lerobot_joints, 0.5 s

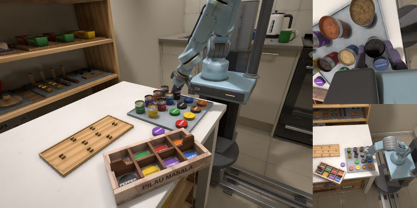R joints -29 38 -37 140 -23 14 113, 379 -92 56, -8 -43 -90, -98 18 -1, 41. Torso joints 459. Base. Camera 1078 299 400, -72 -52 -46, -56 82 -3
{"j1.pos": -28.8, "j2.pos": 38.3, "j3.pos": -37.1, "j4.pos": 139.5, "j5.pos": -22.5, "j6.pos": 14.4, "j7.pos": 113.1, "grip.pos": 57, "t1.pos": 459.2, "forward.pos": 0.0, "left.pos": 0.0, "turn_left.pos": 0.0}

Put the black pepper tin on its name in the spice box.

{"j1.pos": -28.9, "j2.pos": 38.1, "j3.pos": -37.2, "j4.pos": 139.5, "j5.pos": -22.6, "j6.pos": 14.6, "j7.pos": 112.9, "grip.pos": 43, "t1.pos": 459.2, "forward.pos": 0.0, "left.pos": 0.0, "turn_left.pos": 0.0}
